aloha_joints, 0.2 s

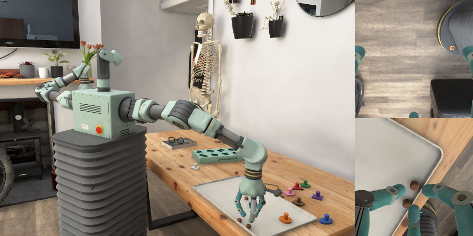R joints 68 119 -110 63 -79 73 -55, -29 -791 56, 0 0 -100, -85 53 0, 29, tips 0 -22 146, 19 11 146, -20 12 146. L joints 151 89 -116 122 -145 165 -128, 276 458 287, 0 0 -100, 0 -100 0, 142, tips 0 82 147, 71 -41 147, -71 -41 147. Torso joints 308. Base. Camera -958 -1070 609, 82 53 -21, 55 -84 2
[2.627, 1.557, -2.031, 2.122, -2.526, 2.874, -2.227, 1.00, 0.000, 0.082, 0.147, 0.071, -0.041, 0.147, -0.071, -0.041, 0.147, 1.182, 2.081, -1.924, 1.092, -1.378, 1.265, -0.963, 0.20, 0.000, -0.022, 0.146, 0.019, 0.011, 0.146, -0.020, 0.012, 0.146, 0.308, 0.000, 0.000, 0.000]

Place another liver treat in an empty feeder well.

[2.627, 1.556, -2.031, 2.123, -2.525, 2.873, -2.225, 1.00, 0.000, 0.082, 0.147, 0.071, -0.041, 0.147, -0.071, -0.041, 0.147, 1.211, 2.054, -1.963, 1.069, -1.370, 1.247, -0.956, 0.20, 0.000, -0.022, 0.146, 0.019, 0.011, 0.146, -0.020, 0.011, 0.147, 0.308, 0.000, 0.000, 0.000]
